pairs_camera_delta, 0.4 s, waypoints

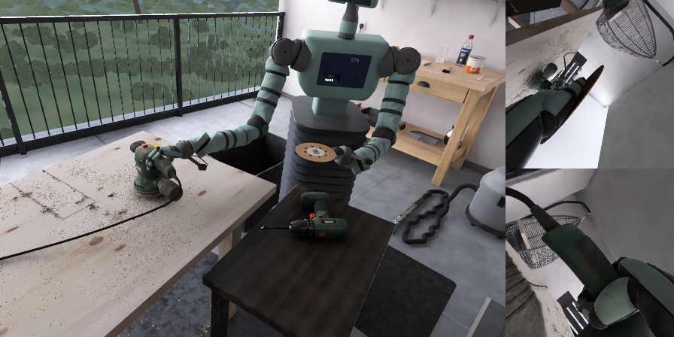R -326 0 1041, -72 68 -9, -34 -47 -81, 0, tips 15 33 100, 17 40 102, 5 36 100. L 211 -98 1011, -37 -73 -57, 88 -48 5, 25, tips 46 -87 63, 23 -121 81, 3 -129 86. Camera 1434, 7 -86 -51

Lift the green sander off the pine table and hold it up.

R: position x=+4 y=-27 z=-14 rotation rx=+7.0 ry=-0.5 rz=+11.9 thumb thumb_x=+2 thumb_y=+25 thumb_z=-12 index index_x=-2 index_y=-20 index_z=-12 middle middle_x=-1 middle_y=-3 middle_z=-2 | L: position x=+2 y=-1 z=+1 rotation rx=+0.0 ry=-0.1 rz=+0.1 grip=-1 thumb thumb_x=+0 thumb_y=+0 thumb_z=+0 index index_x=+0 index_y=+0 index_z=+0
